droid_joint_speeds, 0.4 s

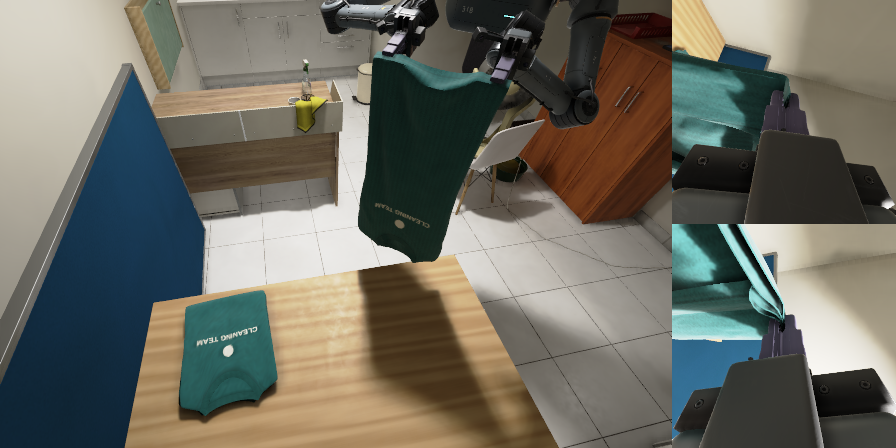R joints 61 44 -70 127 14 -80 -28, 588 -123 1528, 98 1 -21, 21 -1 98, 4. L joints 38 19 -51 124 75 -69 67, 591 134 1527, 98 0 -20, 20 0 98, 5. Torso joints 768. Base. Camera 1367 195 1838, -57 -34 -75, -52 85 1

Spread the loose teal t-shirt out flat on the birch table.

[-0.02, -0.15, 0.01, 0.03, 0.07, -0.09, 0.10, 1.00, -0.30, 0.07, 0.42, 0.12, -0.82, 0.01, 0.37, 1.00, 0.000, 0.000, 0.000, 0.000]
